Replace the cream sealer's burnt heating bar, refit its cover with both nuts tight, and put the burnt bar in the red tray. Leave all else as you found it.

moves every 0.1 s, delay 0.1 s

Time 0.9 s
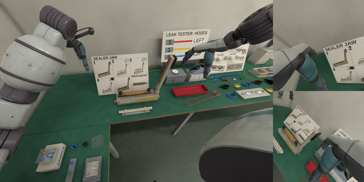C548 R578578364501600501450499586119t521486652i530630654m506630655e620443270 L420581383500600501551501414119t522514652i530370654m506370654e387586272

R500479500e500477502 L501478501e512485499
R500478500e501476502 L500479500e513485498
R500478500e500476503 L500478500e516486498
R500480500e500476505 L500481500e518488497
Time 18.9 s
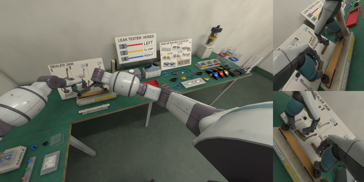C548 R424651400509597521437489577030t523536652i533586654m509587654e547614340 L384649389495599516462513408030t522464652i533414654m509413654e365589245

R519500487t498494501 L497499478t500507501
R524501497 L509501478t500506501
R523501510t495494501 L519501485t502506501
R519501521t491494501 L526501494t505504501
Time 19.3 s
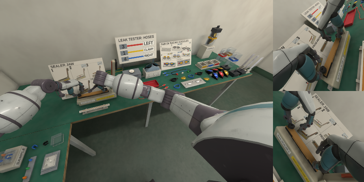C548 R431651396509597521437489577036t530530653i533586654m509587654e554617339 L384649381495598517462514409038t517472653i533414654m509413654e361589237

R509502528t488497500e503491508 L526500508t506501501
R497503529t488506499 L519501520t506497500
R483502519t494510499 L506501526t504494499
R475500506t499508499 L492501524t500491499
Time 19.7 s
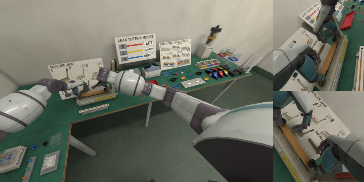C548 R431651404509597521438489577041t517525653i533586654m509587654e553614341 L390649384495598516462513408043t525477654i533414654m509413654e362590239

R477499491t503504499 L481500515t497493499e504494513
R483499481t506502500 L474499505t495496499
R495500476t507499501 L476500493t494500500
R507502476t507495502 L483501482t494504501
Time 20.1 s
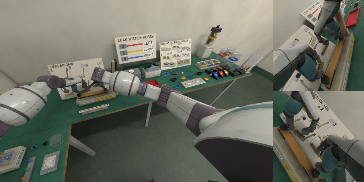C548 R424651399509597521437489577030t519536652i533586654m509587654e546615340 L383649388495599516462513408030t523464652i533414654m509413654e364588244

R518502485t505493502 L496501477t496506501
R525501495t502490502 L508500477t499508501
R524500509t498490501e521495503 L520499485t501507501
R520501520t494492501 L526499495t504504501
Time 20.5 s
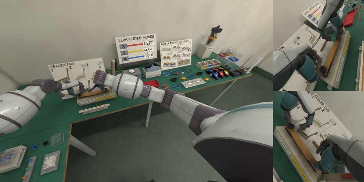C548 R430651395509597521437489577034t530532653i533586654m509587654e553617339 L383649381495598517462514409037t516471653i533414654m509413654e361588238

R509502527t490496500 L525500509t505501501
R497504527t489505499 L518502520t506497500
R483503518t492511498 L506502526t505493499
R475500507t497512499 L492501525t501489499
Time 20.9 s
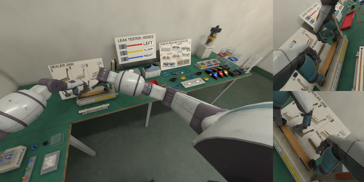C548 R430651404509597521438490577045t517521653i533586654m509587654e551614341 L390649385495599516462513408043t525477654i533414654m509413654e363590242

R476499492t500512499 L480500516t498491499
R482499480t505509500 L474499505t495495499e499494503
R494501474t507504500 L476500492t495499500
R506501476t507498501 L482500482t495504500
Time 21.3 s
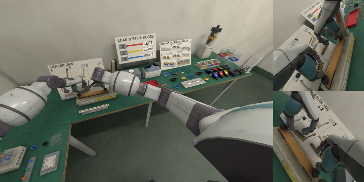C548 R424651400509597521437489577029t516537652i533586654m509587654e547614340 L384649389495599516462513408030t524463652i533414654m509413654e365588245

R518502485t505494501e520503498 L496501477t497505501
R525501496t503490502 L508500478t499507501
R525501509t499488502 L520499486t501507501
R520502520t493488502 L526500495t504505501
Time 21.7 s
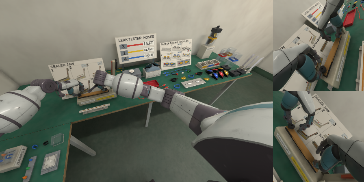C548 R430651395509597521437489577029t531536652i533586654m509587654e553616339 L383649381495598517462514409035t516469653i533414654m509413654e361588238

R510503527t489490502 L525500508t506502501
R499504530t488498501 L519501520t506498500
R486503522t487510499 L507501527t505494500
R476501508t493515498 L493502526t501490499
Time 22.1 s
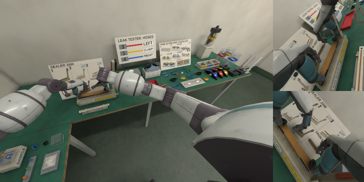C548 R431651404509597521438490577050t520516654i533586654m509587654e553615341 L390648384495598517462513408044t524478654i533414654m509413654e361590240

R475500492t497515498 L480501516t498492499
R481499480t503512499 L474499505t496495499e499494504
R493500474t508506500e499505497 L476499492t496500500
R506501475t509500501 L482500482t495504500
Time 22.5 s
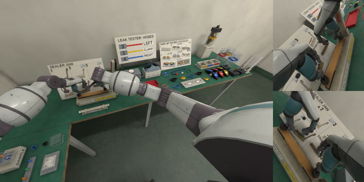C548 R424651400509597521437489577029t513537651i533586654m509587654e547615340 L384649389495599516462513408030t524463652i533414654m509413654e365588245

R518502485t508495502 L496501477t497506501
R525502496t504490502 L508500478t500508501
R525500509t499488502 L519499486t502508501
R521502520t494487502 L526500495t504505501
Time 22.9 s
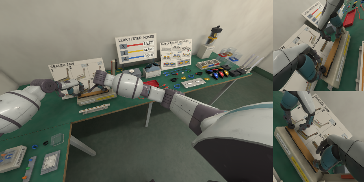C548 R430650395508597521437489577027t531539652i533586654m509587654e553616339 L383648381495598517462514409036t517470653i533414654m509413654e361588238

R511503527t489487502 L525500508t505502501
R501504530t485491502 L519501520t505498501
R490505524t483504500 L507501527t504495500
R479504513t485518499e480495504 L494502527t501491499e509496522
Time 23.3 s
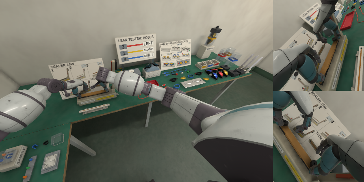C548 R431650403510597520438490578058t526508654i533586654m509587654e553615341 L390648384495598517462513408045t524479654i533414654m509413654e362590241

R475502496t492523498 L480502518t498491499
R479500482t501522498 L473500506t496494499
R491500474t507514499 L476500491
R505500474t509505500 L483499481t497502500
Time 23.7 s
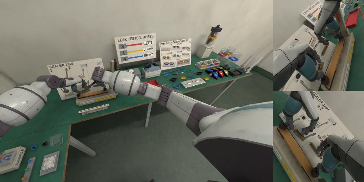C548 R424650400509597521437490577029t510537651i533586654m509587654e547614340 L384648389495599516462513408031t523465653i533414654m509413654e365588245

R518501484t508497502 L496500477t498505500
R525501495t506492502 L508500478t500507501
R525500500t501487503 L511498482t501506501
R520498498t496485503 L506495486t504504501
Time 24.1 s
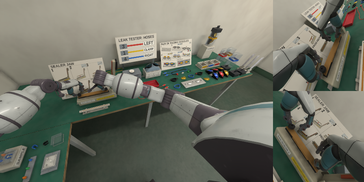C548 R430650395508597521437489577023t530543651i533586654m509587654e552616339 L383648381495598517462514409036t517470653i533414654m509413654e361588238

R512498497t490485503 L501495493t504502501
Rt491490501 L499498498t502500500
R500500500t497498500
Rt500502499
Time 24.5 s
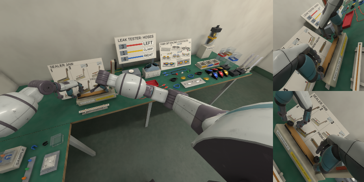C548 R433649394509597521437489577040t520526654i533586654m509587654e556617338 L383647378495598517462513409038t522472653i533414654m509413654e359588234

Rt502504499 Lt500499500
Rt501503500
hold
R498502503 L501502503
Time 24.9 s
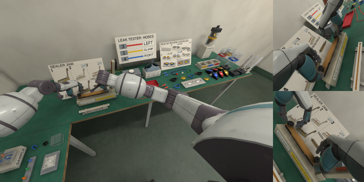C548 R433649394509597521437489577036t521530653i533586654m509587654e556616339 L383647378495598517462513409037t522470653i533414654m509413654e359588234

R495505507 L503505507e503499507
R497505514 L511505508
R503503520 L519502506
R502502524t501505499e499492507 L522502510
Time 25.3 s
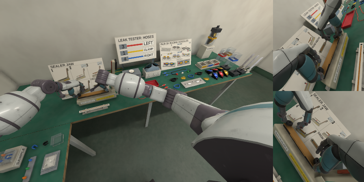C548 R432650397509597521437489577043t520523654i533586654m509587654e555616339 L385648380495598517462513408042t520475654i533414654m509413654e360588237

R494502524t502509499 L518502519t502493499
R482502516t504508499 L505502525t501491499
R476502505t504507499 L491501524t498490498
R477501490 L480500515t496493499
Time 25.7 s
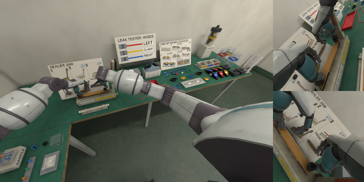C548 R429650405509597521437490577034t519532653i533586654m509587654e551613341 L390648386495599516462513408036t525470653i533414654m509413654e363589242

R483500480t504500500 L475499504
R495500476 L478500491t498500500
R508500478t500496501 L484500482t499503500e489496482
R518500486t498496501 L497500478t500506501
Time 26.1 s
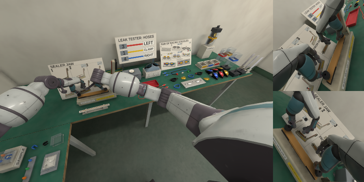C548 R425651397509597521437489577032t524534652i533586654m509587654e548616339 L382648386495598517462513408030t519464652i533414654m509413654e363588242

R523500496 L508500478t501507501
R521501502496504502500t495496500 L510502482493499498500t503507501
R516502503490510505500t494499500e508502499 L503502487484499495500t506504501
R509501502486514507500t494502499 L498501496484500495500t504501501
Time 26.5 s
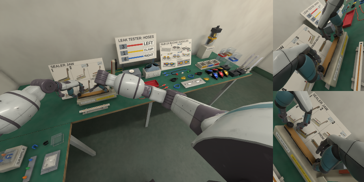C548 R432650395508598518441490580038t523528653i533586654m509587654e554617339 L383649379496599512463509408037t520471653i533414654m509413654e360588238

R506502501485514508500t499501500 Lt501499500
R503501499489510506500t501501500 L499501499
R502499498
Lt499499500
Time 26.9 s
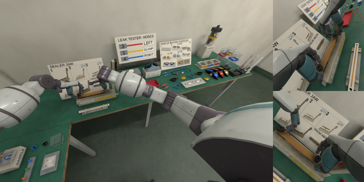C548 R434651394500600500455500589037t520529653i533586654m509587654e555619336 L383649377500600500463500407037t522471653i533414654m509413654e361585242

Lt499500500
hold
hold
R500501500
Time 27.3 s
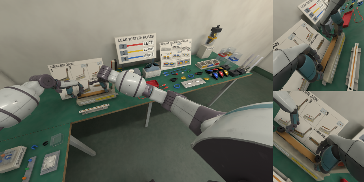C548 R434651394500600500455500589036t521529653i533586654m509587654e554619336 L383649377500600500463500407037t521470653i533414654m509413654e361585242

Rt500504500i500497500m500497500 L500500500t500496500i500503500m500503500
Rt500505500i500496500m500496500 L500501500i500504500m500504500
R500500500500501500500i500496500m500496500 Lt500496500i500504500m500504500
Rt500504500i500496500m500496500 Lt500496500i500504500m500504500
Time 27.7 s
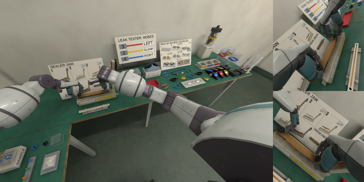C548 R434651394500600500455500589030t521533653i533583654m509584654e554619337 L383649377500600500463500407030t522467653i533417654m509416654e361585242

Rt500504500i500496500m500496500 L500500500i500504500m500504500
Rt500504500i500496500m500496500 Lt500497500i500504500m500504500
Rt500499500i500496500m500496500 Lt500496500i500504500m500504500
Ri500496500m500496500 Lt500501500i501500500m500504500
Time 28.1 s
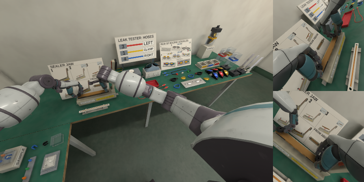C548 R434651394500600500456500590022t521536653i533579654m509579654e554619337 L383649377500600500463500407023t522464653i533421655m509421654e361585242

Ri500495500m500496500 L500499500i500499500m500504500
R500494500i500501500m500496500 L500494500m500504500
R500487499m500496500 L500487499t500497500i500502500m501500500
R502480492t500503500i500498500m501500500 L498481494t500493499i500504499m500501499
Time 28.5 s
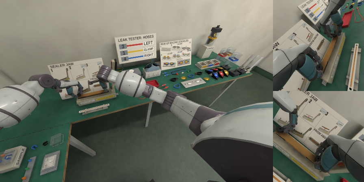C548 R434650394500600500456500590021t521534653i534577655m509575654e554619336 L383648377500600500463500407023t521465653i534420655m509425654e361585242

R504481483t501507499i500495499m500500499 L495481485t500494499
R510490467i500496499 L489491469t500495499i499503499m500502499
R517500455i500497499m500498499e522510490 L484502456t500501501i500500501m500500501e481496458
R529507453t500506498i499497499m500497499e535511487 L480510448t500499501i500502501m500503501
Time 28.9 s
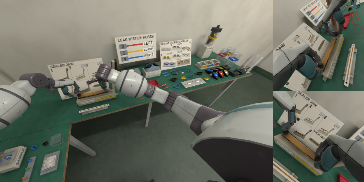C548 R437644385499600500456500590019t521535653i534576655m509575654e556619336 L380642369499600500463500407014t522459652i533424654m509426653e357582236

R539510461t500507498i499496499e543508486 L480511447t500498501i500503501m500503501
R545519473i499495499m500496499 L483519450t500495500i500505500m500505500
R543530482t501508499 L485530457t500495500i500506500m500505500
R530543490t501509498 L490542472t500495500i500506500m500505500
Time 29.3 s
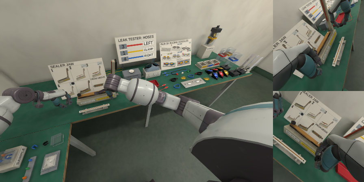C548 R452649371499600501456499590019t521536653i534575655m509575654e572623331 L372648349499600501463501407008t522456653i533428655m509429655e351582216

R514550496 L494549486t500495500i500506500m500505500
R504547499m499496498e509509487 L498546496t500495500i500505500
R500537500 L498536500t500499500i500502500m500501500
R500524501 L500522500t500496499i500503499m500503499
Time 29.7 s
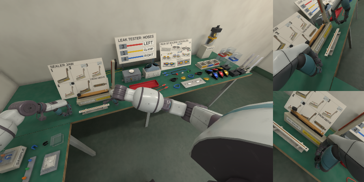C548 R458667369500600500456500590018t521536653i534575655m509575654e583627323 L371666343500600500463500407000t522451653i534434655m509435655e352588209

R500516499 L501514499t500492497i499505498m500504498
L501506499t501490497i499506498m499505498
L500503500t500494498i499503499m500503499
R500501500 Lt500498500i500501500m500501500
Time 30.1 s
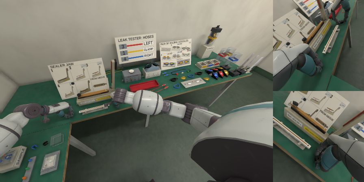C548 R458673369500600500456500590018t521536653i534575655m509574654e582629321 L370671343500600500463500407000t522449653i534436654m509437654e354591210

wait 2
Lt500498499
Lm500500499
hold
Lt500497499m500501499
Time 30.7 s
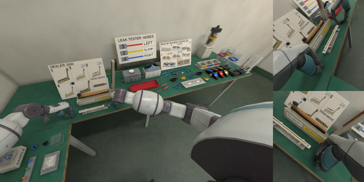C548 R458673369500600500456500590018t521536653i534575655m509574654e583629321 L370671343500600500463500407000t521449653i534436655m509436654e354591210

L500499500e498496501
L501486502501500500500t500501500i500497500m500497500
L502470505502500500500t500511501i501490501m500488501
L503460509503500501500t500519500i500482500m500480501
L505460513503500501500t500519500i500481499m500481500
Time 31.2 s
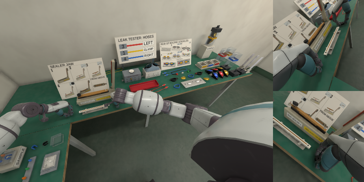C548 R458673369500600500456500590018t521536653i534575655m509574654e583629321 L371666344500600502463501407000t521451653i534433655m509432654e352588210

L506461516503500501500i499487499
L507463519503500501500i500493500e497487511
L508464522503500501500
L510467525503500501500
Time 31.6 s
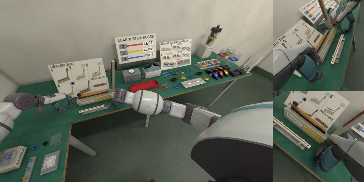C548 R458673369500600500456500590018t521536653i534575655m509574654e583629321 L373650350498600506463505407035t521470653i534415654m509414654e351584212

L512472528503500501500
L512476532504500501500
L513484535504500501500
L514494536503500501500
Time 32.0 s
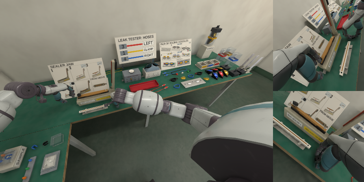C548 R458673369500600500456500590018t521536653i534575655m509574654e583629321 L377638361496599511463509408037t521470653i534414655m509413654e352581221

L513503532503500501500
L510510526503500501500e510505521
L507516517503500501500e508506514
L504518511
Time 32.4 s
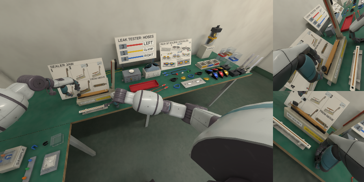C548 R458673369500600500456500590018t521536653i534575655m509574654e582629321 L382639375495599515462512408037t521470653i534414655m509413654e357584233

L503520505
L501519503
L501515504
L504512508
